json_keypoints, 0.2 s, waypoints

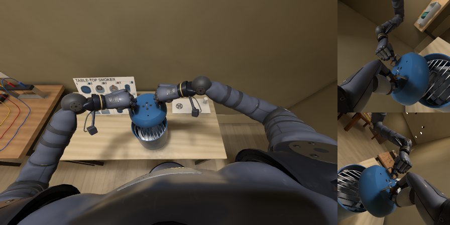R 441 -16 369, 34 35 -87, -2 93 37, 0, tips 16 41 124, 18 51 125, 6 45 63, -10 43 56, -22 42 51. L 441 98 368, 35 -34 -87, -1 93 -37, 0, tips 15 -40 124, 17 -50 125, 6 -45 63, -10 -43 56, -22 -42 51. Base. Head -10 60. Camera 117 -12 823, 49 -9 -87, -17 -98 0
{"right": {"points": [400.2, -58.6, 473.7, 441.3, -25.7, 365.4, 440.9, -7.1, 372.7], "thumb": [16.2, 41.1, 123.5], "index": [18.4, 51.1, 125.1], "middle": [6.1, 44.8, 63.0], "ring": [-10.3, 43.2, 56.0], "little": [-22.0, 41.8, 50.8]}, "left": {"points": [398.2, 139.2, 472.7, 440.5, 107.4, 364.6, 440.6, 88.8, 371.9], "thumb": [15.4, -40.4, 123.8], "index": [16.8, -50.3, 125.0], "middle": [6.4, -44.9, 62.9], "ring": [-10.2, -43.2, 55.9], "little": [-22.0, -41.8, 50.6]}, "base": [0.0, 0.0, 0.000], "head": [-0.174, 1.048]}

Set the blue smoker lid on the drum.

{"right": {"points": [364.3, -54.8, 459.7, 403.8, -19.9, 351.5, 402.3, -1.0, 358.9], "thumb": [16.9, 57.4, 117.0], "index": [20.1, 33.1, 116.9], "middle": [6.1, 44.3, 63.3], "ring": [-10.8, 43.6, 55.5], "little": [-21.6, 41.6, 51.0]}, "left": {"points": [350.5, 143.8, 458.5, 394.7, 113.6, 350.7, 395.7, 95.1, 358.1], "thumb": [17.5, -58.3, 116.8], "index": [20.6, -32.1, 116.5], "middle": [6.4, -44.1, 63.4], "ring": [-10.3, -43.5, 55.8], "little": [-21.5, -41.6, 50.9]}, "base": [-0.1, 0.0, 0.000], "head": [-0.172, 1.045]}
